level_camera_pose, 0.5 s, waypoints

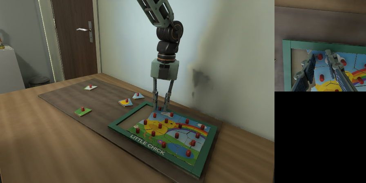R 107 292 529, 0 100 0, 96 1 -27, 28. Base. Camera 1061, 2 41 91, 100 -4 0
R527573382500600500596501473028 B500500500

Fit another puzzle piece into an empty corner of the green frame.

R524568382499600500595501468028
